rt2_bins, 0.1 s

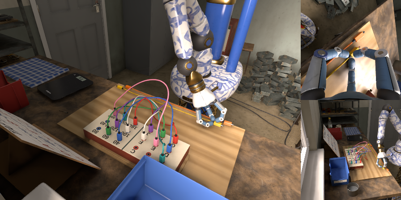R 342 194 19, 1 59 -81, 87 39 29, 14, tips 0 -14 132, 13 8 132, -13 10 133. Base. Camera 968 263 521, -71 -41 -58, -52 85 3

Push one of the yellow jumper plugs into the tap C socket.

0 128 128 128 128 128 128 255 128 130 128 128 128 128 129 128 128 128 128 128
